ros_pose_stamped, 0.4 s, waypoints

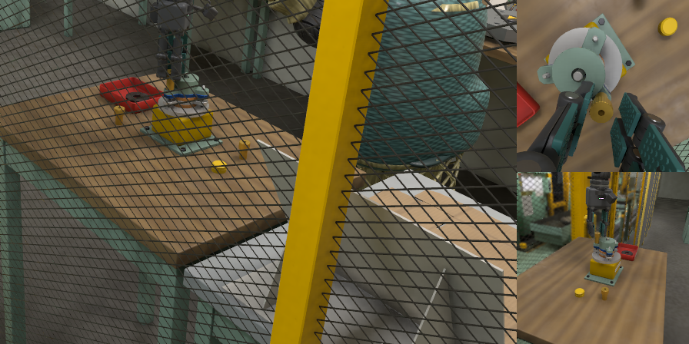R 723 -151 177, 1 0 -100, 84 54 1, 31. Camera 1785 897 726, -71 -53 -46, -64 76 12
pose: {position: {x: 0.7228, y: -0.1512, z: 0.1770}, orientation: {x: 0.477, y: 0.879, z: 0.003, w: 0.002}}
gripper: {position: 0.0307}

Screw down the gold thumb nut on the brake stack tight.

pose: {position: {x: 0.7228, y: -0.1518, z: 0.1769}, orientation: {x: 0.508, y: 0.861, z: 0.003, w: 0.002}}
gripper: {position: 0.0000}
